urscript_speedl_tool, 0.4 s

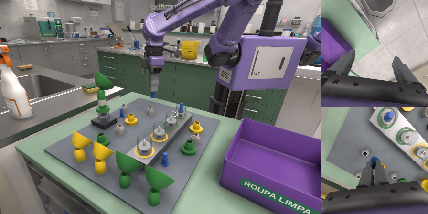R -20 224 628, -1 100 0, 31 1 -95, 11. L 593 89 515, 0 100 0, 98 0 20, 94. Base. Camera 371, 2 44 90, 100 -4 0

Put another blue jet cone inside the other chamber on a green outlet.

speedl(in_tool([0.064, 0.200, 0.010, 0.00, 0.00, 0.00]), a=5) # right
rq_move(255) # right
speedl(in_tool([0.000, 0.000, 0.000, 0.00, 0.00, 0.00]), a=5) # left
rq_move(0) # left
set_base([0.000, 0.000, 0.000])
